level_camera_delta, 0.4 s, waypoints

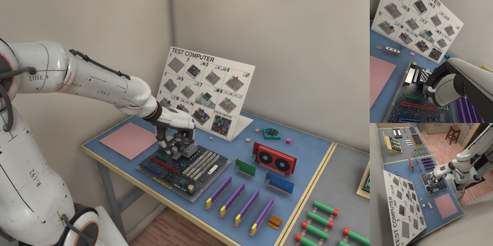R -58 592 732, 0 100 0, 80 0 60, 19, tips 21 46 177, 34 87 178, 9 87 178, -14 57 94, -30 55 84. Base. Camera 667, -2 56 83, 100 4 0

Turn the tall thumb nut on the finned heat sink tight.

R499500500501501500490t500507500i500495500m500495500r500500500l500500500 B500500500
